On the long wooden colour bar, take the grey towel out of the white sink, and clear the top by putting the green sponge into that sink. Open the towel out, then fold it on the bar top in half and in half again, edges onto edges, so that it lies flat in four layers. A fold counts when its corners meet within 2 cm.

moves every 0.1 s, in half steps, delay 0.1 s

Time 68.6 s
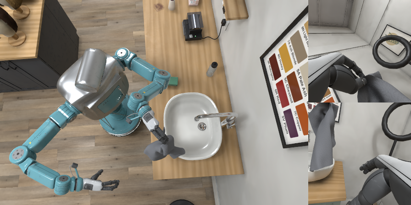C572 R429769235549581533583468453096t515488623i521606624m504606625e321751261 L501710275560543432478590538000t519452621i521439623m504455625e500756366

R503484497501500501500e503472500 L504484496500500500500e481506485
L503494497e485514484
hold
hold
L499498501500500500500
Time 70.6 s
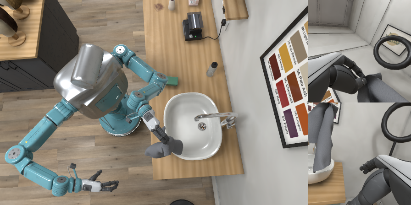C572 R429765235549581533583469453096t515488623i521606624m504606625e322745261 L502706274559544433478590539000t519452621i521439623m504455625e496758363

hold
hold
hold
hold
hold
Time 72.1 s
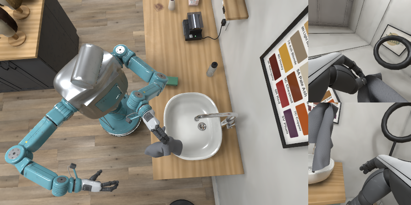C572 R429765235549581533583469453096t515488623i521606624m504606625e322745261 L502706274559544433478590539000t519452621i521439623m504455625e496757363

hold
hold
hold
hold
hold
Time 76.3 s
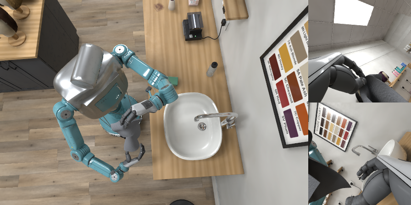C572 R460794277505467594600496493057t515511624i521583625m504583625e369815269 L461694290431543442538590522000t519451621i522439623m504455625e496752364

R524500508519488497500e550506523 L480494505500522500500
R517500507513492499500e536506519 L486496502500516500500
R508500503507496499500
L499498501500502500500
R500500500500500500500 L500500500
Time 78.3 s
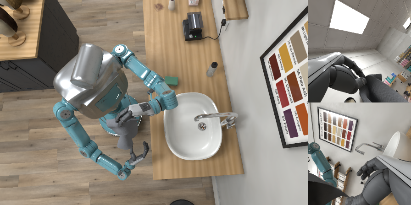C572 R464794279497455589600495501057t515511624i521583625m504583625e381817275 L457693292423543453541590516000t519451621i522439623m504455625e490747360

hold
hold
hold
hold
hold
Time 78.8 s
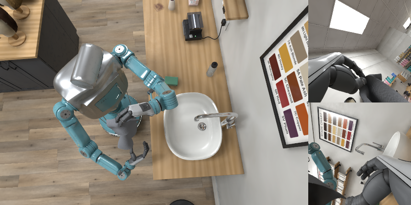C572 R464794279497455589600495501057t515511624i521583625m504583625e381817275 L457693292423543453541590516000t519451621i522439623m504455625e490747360

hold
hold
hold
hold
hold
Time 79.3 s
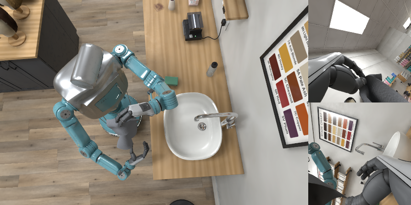C572 R464794279497455589600495501057t515511624i521583625m504583625e381817275 L457693292423543453541590516000t519451621i522439623m504455625e490747360

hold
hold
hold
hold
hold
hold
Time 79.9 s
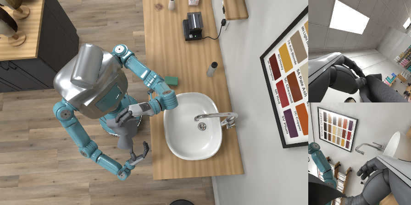C572 R464794279497455589600495501057t515511624i521583625m504583625e381817275 L457693292423543453541590516000t519451621i522439623m504455625e490747360

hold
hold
R497502505503502500500t500502500i500498500m500498500
R494502511508506500500t500506500i500495500m500495500e485524522
R491504516516512499500m500495500e474540540
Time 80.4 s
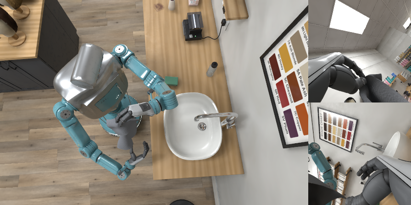C572 R464794279497454589600495500057t515511624i521582625m504583625e381818275 L457693292423543453541590516000t519451621i522439623m504455625e490747360

R487504522520516498500t500505500i500496500m500495500e465546548
R484506527523518498500t500509499i500494499m500497499
R484504530524520497500t500501500i500498500m500498500
R486502529523520498500t500507499i500494499m500497499
R489498526520518498500t500497501i500502501m500500501
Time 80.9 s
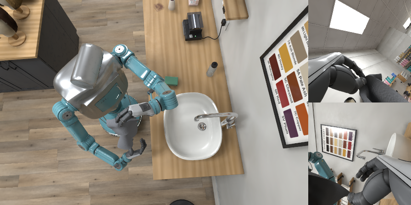C572 R461794284508441580599495487041t515520624i521575625m504576625e371829288 L457693292423543453541590516000t519451621i522439623m504455625e490747360

R493492525517514498500
R497486527511510498500
R501480528507506499500i500501500
R505474530506504497500
R507472529506504497500e497504511
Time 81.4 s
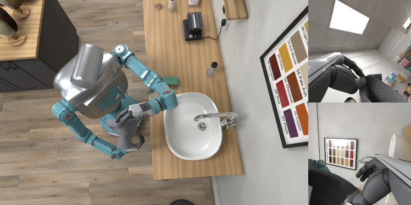C572 R460791292517429569596496472044t515518625i521576626m504576626e365835299 L457693292423543453541590515000t519451621i522439623m504455625e490747360

R506474524504504499500e494502505
R502484514
hold
hold
hold
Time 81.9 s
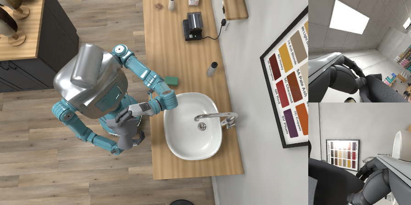C572 R461786297518427566595496470044t515518625i521576626m504576626e364836301 L457693292423543453541590516000t519451621i522439623m504455625e490747360

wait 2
Rt500506500i500494500m500494500
hold
Rt500506500i500494500m500494500
Rt500505500i500494500m500494500
Rt500505500i500494500m500494500
Rt500505500i500494500m500494500
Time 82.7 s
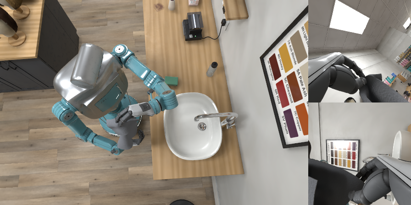C572 R461786297518427566595496470029t515524625i521569626m504569626e365836301 L457693292423543453541590516000t519451621i522439623m504455625e490747360

Rt500506500i500494500m500494500
Rt500505500i500494500m500494500
Rt500506499i500493499m500494499
Rt500506499i500493499m500494499
Rt500505500i500494500m500494500
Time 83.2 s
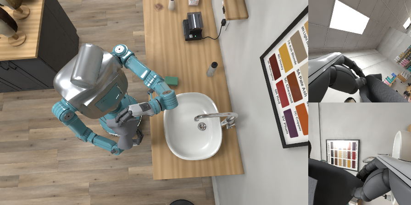C572 R461786297518427566595496470012t516532625i521559626m504559626e365836301 L457693292423543453541590516000t519451621i522439623m504455625e490747360

Ri500496500m500495500
Rt500504500i500495500m500495500
Rt499505500m500496500
Rt499506500i500494499m500495500
Rt500507499m500494499
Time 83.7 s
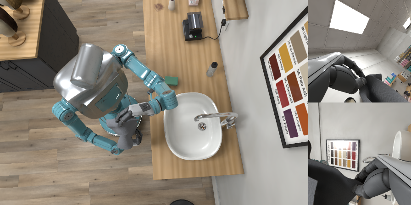C572 R461786297518427566595496470000t516537625i521553626m504552626e365836301 L457693292423543453541590516000t519451621i522439623m504455625e490747360

Rt500510497i499493498m500496498
Rt502526490i498483493m501491495
Rt504538480i497475487m501486491
Rt505542477i498472485m501484491
hold
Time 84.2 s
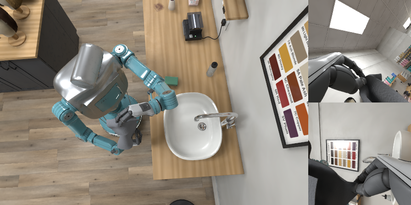C572 R461786297518427566595496470000t515538626i519550625m504551627e365836301 L457693292423543453541590516000t519451621i522439623m504455625e490747360

hold
Rt505541477
hold
hold
hold
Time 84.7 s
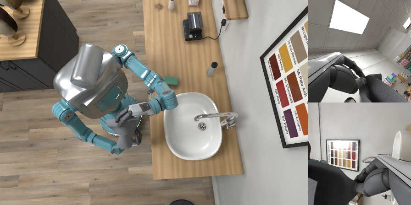C572 R461786297518427566595496470000t516539625i521550625m505552627e364836301 L457693292423543453541590516000t519451621i522439623m504455625e490747360

hold
Rm501483490
R500498497497502500500 L501502501
R496492493492502500500 L505508506501498499500e513508512
R491482487483504502500 L511516512503494497500
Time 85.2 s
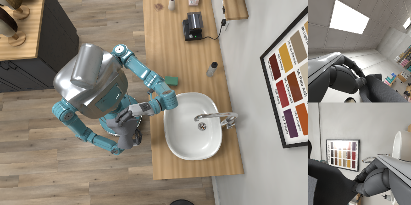C572 R461786296518428566595496469000t515539625i521550625m503552627e364836301 L457693292423543453541590516000t519451621i522439623m504455625e490747360

R488474481476504503500 L515522516504492496500
R484468476470506503500 L517526519506492495500
R482464473466506504500 L519530521506490495500
R483460472463506504500 L521532524506490495500
R483460472463506504500 L523534525507490493500
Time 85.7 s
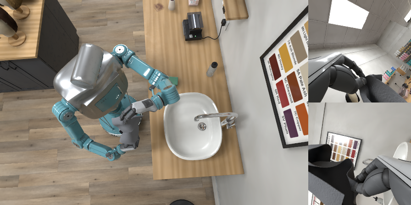C572 R458779292523445580594491467000t515539625i521550625m503552627e361831288 L461699296429548449543587522000t519451621i522439623m504455625e498753365

R482460473463506504500 L521534524507490493500
R480460472463508504500 L521532524507490493500
R480460472464508502500 L521532524507490493500
R482458473464506502500 L521534524507488493500
R483458475463506504500 L521534524506488495500
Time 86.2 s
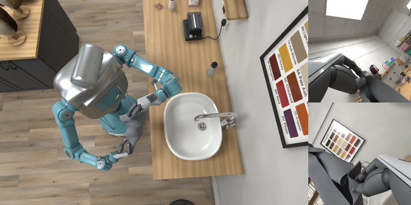C572 R453770285530476592592482465000t515539625i521550625m503552627e356818272 L467708302437556446545583532000t519451621i522439623m504455625e504760374

R482460473463508504500e482438449 L521532524506490495500
R482460473463506504500 L520532525507490493500
R482460476463506504500 L520534525507490493500e519512542
R482460476463506504500 L521534524507490493500
R482460476463508504500 L521534524506490492500
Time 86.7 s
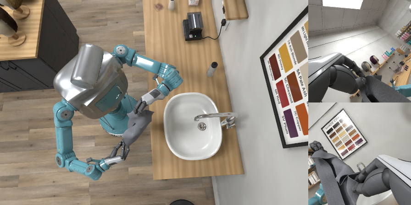C572 R449761278535506593591475467000t515539625i521550625m503552627e352803259 L473717308445562443546579541000t519451621i522439623m504455624e510765384

R483460475463508504500 L520534522507490493500
R482460476463506504500 L521532524507488493500
R484460479463506504500 L520534522507488493500
R486460481463506504500 L517534519506490495500
R490462482463506504500 L516534515506490495500
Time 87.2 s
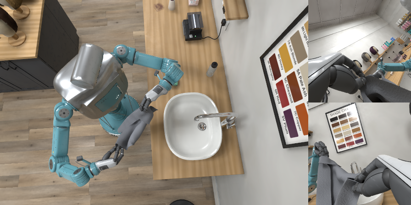C572 R444751271541542581590466472000t514539625i521550625m503552627e350788252 L479727315456569442545572552000t519451621i521438623m504455624e513769395

R492462485464508502500 L512534511507490493500
R496462490465510499500 L508538506507490493500
R499460493465512497500 L505540503509490495500
R504462496466514495500 L501540499509490498500
R507462499468516494500 L497542494509490498500
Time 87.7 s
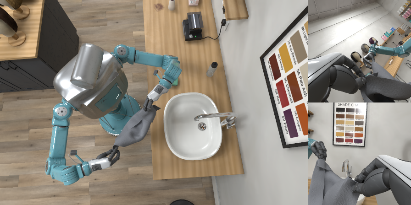C572 R442741267546566560588459477000t514539625i521549625m503552627e353776249 L483737317466575443544566561000t519451621i521438623m505455624e514773402

R511462503468518491500 L495544488509492498500
R514462506467518490500 L491544484509492498500e499508511
R518464508468516491500 L488544481509492498500
R519464510468516491500 L488546481509492498500
R515472508475514493500 L491536484507494499500
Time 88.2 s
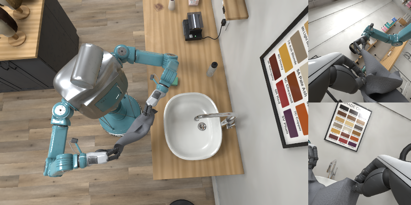C572 R446733266557575533582447478000t514539625i521549625m503552627e356767248 L481748315471579446540561568000t520451621i521438624m505455624e514776406

R508486503
R503496500496502498500 L499502499500498500500
hold
L500500500
hold
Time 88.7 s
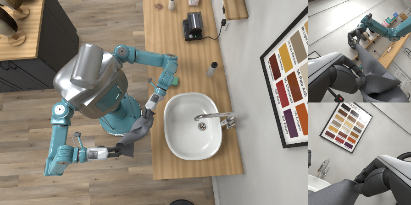C572 R449728267562577516578441480000t514539625i521549625m503552627e358763248 L480754312474581448537558572000t520450621i521438624m505456624e514777406

hold
R505486503487506498500 L495518491504496499500
R515472508473514494500 L490538482507494499500
R521466511468516491500 L488546481509492498500
R521466508468518491500 L488546481509492498500
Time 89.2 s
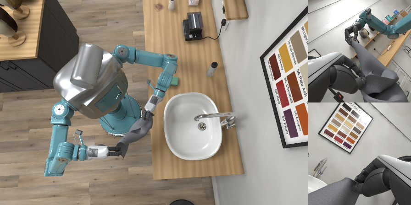C572 R450725267564577506576438482000t514539625i521549625m503552627e360761248 L479758310476583450536556575000t520450621i521438624m505456624e514778405

R521466508468518491500 L487546479510492499500
R519466510466518492500 L487546479510490499500
R519466510465516491500 L488546481509490498500
R521466508467516490500 L488546481507492499500
R521468508468516491500 L487546479507492499500
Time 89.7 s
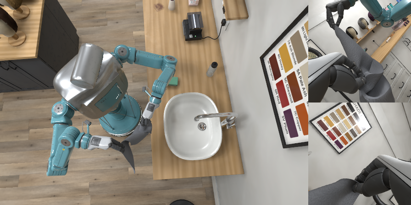C572 R456716268568568473569428491000t514540625i521548625m503550626e368752249 L476770305481587455530549582000t520450621i521438624m505456624e513781403

R521468508468518491500 L488546481509492498500
R521470508469516493500 L490542482509492498500
R518474508472514493500 L491536484507492499500
R514480504479510495500 L492528485506494497500
R508486503485506495500 L495520491504496499500
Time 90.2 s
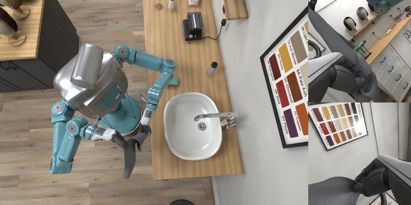C572 R461707269566552446563423503000t514540625i521548625m503550626e376746252 L473782300485590460524542587000t520450620i521438624m505456624e511784399

R504492502492504497500 L496512496
hold
hold
hold
hold
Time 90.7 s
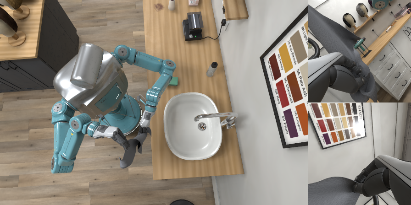C572 R463705269565547440562422506000t514540625i521548625m503550626e377745252 L472785299486591462523541588000t520450620i521437624m505456624e511785398

hold
hold
hold
hold
hold
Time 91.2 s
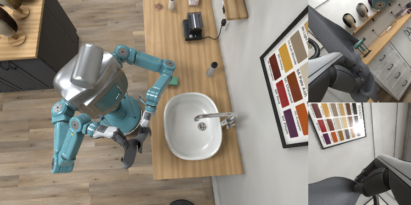C572 R463705269565547440562422506000t514540625i521548625m503550626e377745252 L472785299486591462523541588000t520450620i521437624m505456624e511785398

hold
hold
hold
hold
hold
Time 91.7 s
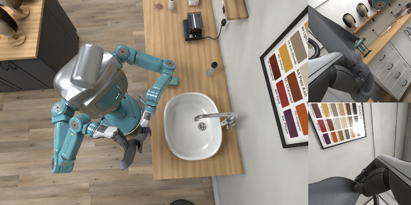C572 R463705269565547440562422506000t514540625i521548625m503550626e377745252 L473785299486591462523541588000t520450620i521437624m505456624e511785398

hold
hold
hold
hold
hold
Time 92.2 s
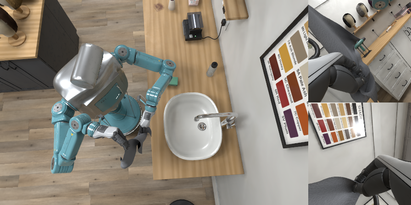C572 R463705269565547440562422506000t514540625i521548625m503550626e377745252 L473785299486591462523541588000t520450620i521437624m505456624e511785398

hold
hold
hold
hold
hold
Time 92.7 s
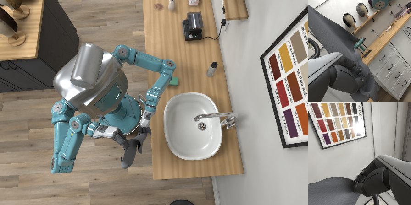C572 R463705269565547440562422506000t514540625i521548625m503550626e377745252 L473785299486591462523541588000t520450620i521437624m505456624e511785398

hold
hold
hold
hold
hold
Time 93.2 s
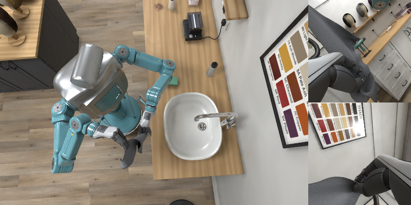C572 R463705269565547440562422506000t514540625i521548625m503550626e377745252 L472785299486591462523541588000t520450620i521437624m505456624e511785398

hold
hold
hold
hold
Lt499482490i499512496m500504497
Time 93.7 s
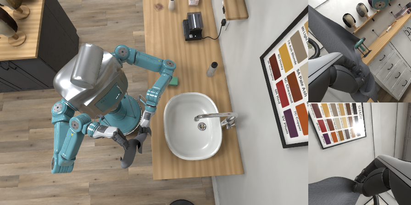C572 R463705269565547440562422506000t514540625i521548625m503550626e377745252 L472785299486591462523541588000t520450620i521437624m505456624e511785398

Lt496509503i499494502m499481504
Lt495543506i500472503m499459505
Lt497549505i500466501m500450502
Lt498545500i500473499m501467499
Lt499523497m501481497
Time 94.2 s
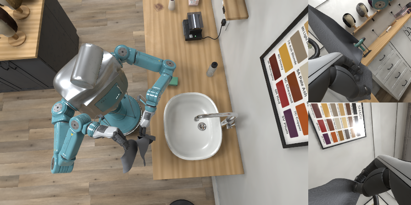C572 R462705269565547440562421506000t514540625i521548625m503550626e377745252 L473785299486591462523541588051t516482627i521413627m503420628e511785398

Li500497499
hold
Lt500501500
hold
hold
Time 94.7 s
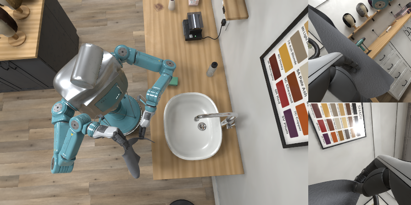C572 R462705269565547440562422506000t514540625i521548625m503550626e377745252 L473785299486591462523541588088t515505624i521402625m504401625e511785398

hold
L502498509
L507496523
L512492540e510492542
L514490555e512490556
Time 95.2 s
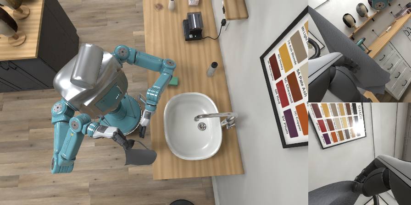C572 R462705269565547440562422506000t514540625i521548625m503550626e377745252 L473784301486591461523541588089t515505624i521402625m504401625e511785400

L516490560
L518494562499500501500
L522498564501498501500
L526502568510498499500
L531508574516498497500
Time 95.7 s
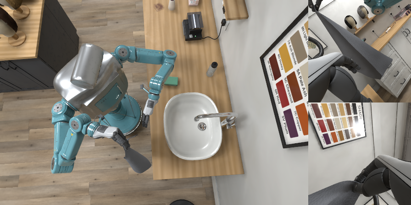C572 R463705269565547440562422506000t514540625i521548625m503550626e378745252 L478782317486591461522541588089t515505624i521402625m504401625e513783417

L537514580519498497500
L542520586520496495500
L542522589521496497500
L542522589523496496500
L543522587523498496500
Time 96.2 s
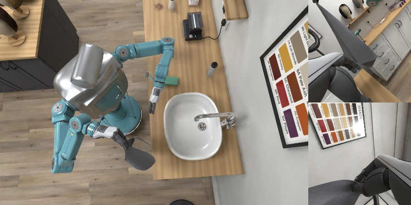C572 R463705269565547440562422506000t514540625i521548625m503550626e377745252 L488787340490596476521526594089t515505624i521402625m504401625e510777438

L543524587520498495500
L543528587520496495500
L543534585517496495500
L544540582510496496500
L542544583507494496500
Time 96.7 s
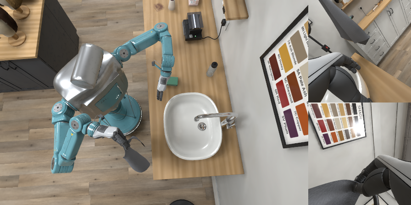C572 R463705269565547440562422506000t514540625i521548625m503550626e378745252 L500794364494600493518508598089t515505624i521402625m504401625e501768458

L542546583507494496500
L542548580506494497500e447448542
L542550580506494497500
L540546577506496497500
L536542570506496497500
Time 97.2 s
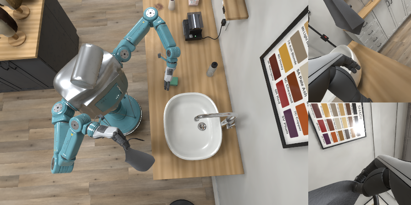C572 R463705269565547440562422506000t514540625i521548625m503550626e378745252 L511807386497600498513503599089t515505624i521402625m504401625e485752473

L531534558504496496500
L523526544
L514516528504498499500
L506508510
hold
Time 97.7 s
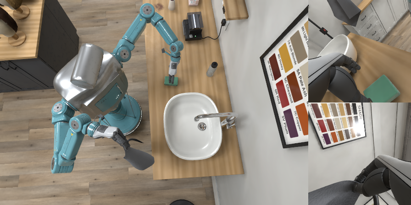C572 R462705269565547440562422506000t514540625i521548625m503550626e378745252 L518815400499600501510499599089t515505624i521402625m504401625e480749476

L500500500
hold
hold
hold
hold
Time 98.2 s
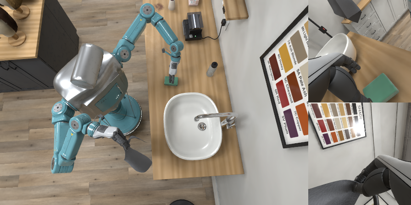C572 R462705269565547440562422506000t514540625i521548625m503550626e378745252 L519815400499600502510498599089t515505624i521402625m504401625e480749476

hold
hold
hold
hold
hold
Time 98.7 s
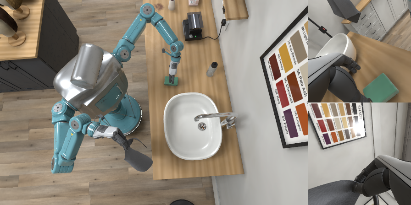C572 R463705269565547440562422506000t514540625i521548625m503550626e378745252 L519815400499600502510498599089t515505624i521402625m504401625e480749476

hold
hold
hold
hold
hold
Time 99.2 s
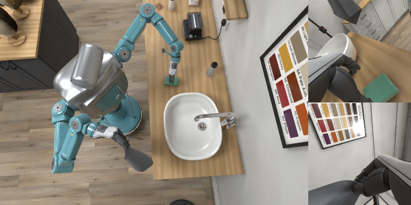C572 R463705269565547440562422506000t514540625i521548625m503550626e378745252 L519815400499600502510498599089t515505624i521402625m504401625e480749476

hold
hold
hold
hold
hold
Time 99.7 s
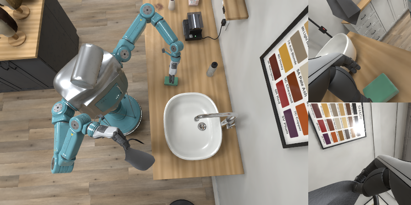C572 R463705269565547440562422506000t514540625i521548625m503550626e378745252 L519815400499600502510498599089t515505624i521402625m504401625e480749476

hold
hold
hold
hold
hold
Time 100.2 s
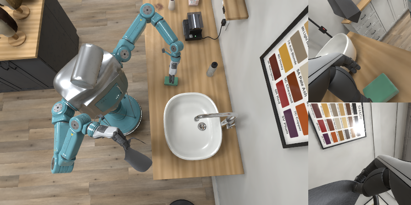C572 R463705269565547440562422506000t514540625i521548625m503550626e378745252 L519815400499600502510498599089t515505624i521402625m504401625e480749476

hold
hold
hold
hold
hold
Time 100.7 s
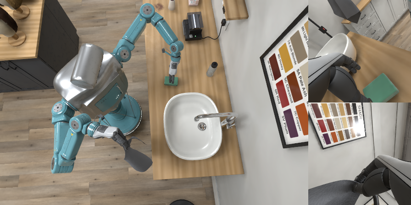C572 R463705269565547440562422506000t514540625i521548625m503550626e378745252 L519815400499600502510498599089t515505624i521402625m504401625e480749476

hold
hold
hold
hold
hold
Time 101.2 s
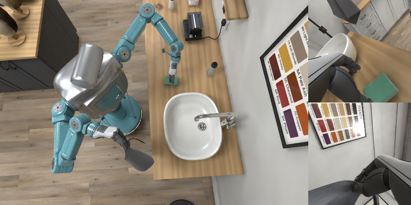C572 R463705269565547440562422506000t514540625i521548625m503550626e378745252 L519815400499600502510498599089t515505624i521402625m504401625e480749476

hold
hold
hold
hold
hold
